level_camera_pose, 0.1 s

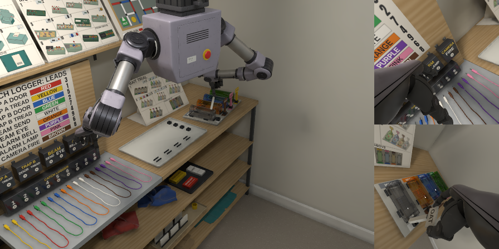R 150 856 1930, 14 98 -12, 17 9 98, 29, tips 14 16 124, 23 74 126, 5 45 63, -12 43 55, -28 40 51. L -468 856 1356, 0 100 0, 69 0 -73, 96, tips 15 12 123, 26 -105 124, 5 -106 125, -16 -106 122, -40 -102 103. Base. Camera 1060, -1 49 87, 100 2 0
R538714733514598488517509598029t500500500i500500500m500500500r500500500l500500500 L383714589500600500569500427096t500500500i500500500m500500500r500500500l500500500 B500500500

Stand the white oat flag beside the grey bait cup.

R545714734511598481544512589013t503521496i498479495r500499501
